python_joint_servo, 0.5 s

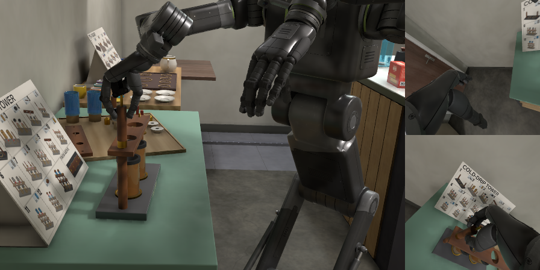R joints 77 22 -75 84 40 -108 99, 566 -147 257, 0 -1 -100, 66 -75 0, 17, tips 16 29 124, 24 61 126, 7 61 126, -10 43 56, -22 42 51. L joints 114 49 -110 109 71 -66 66, 512 201 344, 0 0 -100, -100 0 0, 96, tips 15 12 123, 21 -106 124, 4 -106 125, -13 -107 122, -28 -104 102. Torso joints 376. Base. Camera 1139 633 528, -70 -65 -31, -69 72 4
right.servo_j([1.347, 0.379, -1.311, 1.462, 0.694, -1.883, 1.734])
right.gripper.move(0.017)
right.move_thumb(0.016, 0.029, 0.124)
right.move_index(0.024, 0.061, 0.126)
right.move_middle(0.007, 0.061, 0.126)
right.move_ring(-0.010, 0.043, 0.056)
right.move_little(-0.022, 0.042, 0.051)
left.servo_j([1.995, 0.850, -1.912, 1.902, 1.239, -1.148, 1.151])
left.gripper.move(0.096)
left.move_thumb(0.015, 0.012, 0.123)
left.move_index(0.021, -0.106, 0.124)
left.move_middle(0.004, -0.106, 0.125)
left.move_ring(-0.013, -0.107, 0.122)
left.move_little(-0.028, -0.104, 0.102)
torso.move(0.376)
base.move(0.000, 0.000, 0.000)

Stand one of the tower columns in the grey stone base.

right.servo_j([1.347, 0.661, -1.327, 1.658, 0.904, -1.270, 0.896])
right.gripper.move(0.028)
right.move_thumb(0.015, 0.026, 0.124)
right.move_index(0.024, 0.067, 0.125)
right.move_middle(0.007, 0.069, 0.125)
right.move_ring(-0.010, 0.042, 0.060)
right.move_little(-0.022, 0.041, 0.055)
left.servo_j([1.994, 0.850, -1.912, 1.902, 1.238, -1.147, 1.152])
